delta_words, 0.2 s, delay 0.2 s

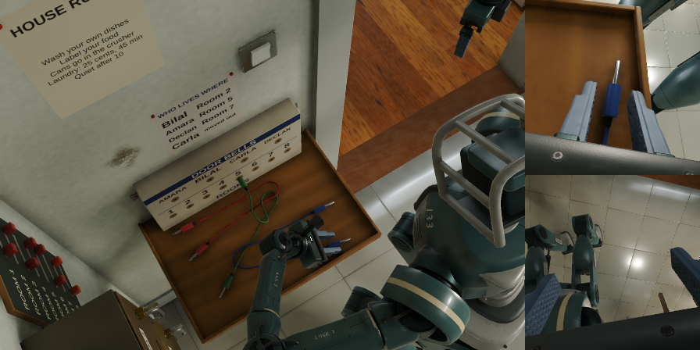R 380 1100 795, 0 100 0, 57 0 82, 110. L 79 1513 453, 67 71 23, 33 -1 -94, 32. Base. Camera 1536, -6 92 39, 100 7 0

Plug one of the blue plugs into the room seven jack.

R right 0 L down 7 tipaway 0 B500500500
